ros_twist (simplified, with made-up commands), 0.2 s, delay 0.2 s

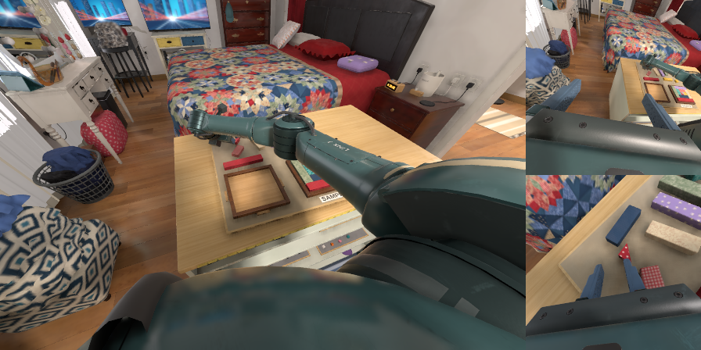R 703 -218 836, 45 -50 -74, -74 -67 1, 36. L 223 295 1209, 85 -29 -45, -33 -94 -1, 110. Base. Head -30 46. Camera 99 -40 1258, 60 -35 -72, -50 -87 0

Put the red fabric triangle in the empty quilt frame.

right_twist: {linear: {x: -0.001, y: -0.001, z: -0.004}, angular: {x: 0.00, y: 0.00, z: 0.05}}
right_gripper: {position: 0.015}
left_twist: {linear: {x: 0.000, y: 0.000, z: 0.000}, angular: {x: 0.00, y: 0.00, z: 0.00}}
left_gripper: {position: 0.110}
cmd_vel: {linear: {x: 0.000, y: 0.000}, angular: {z: 0.00}}
head: {pan: 0.00, tilt: 0.00}
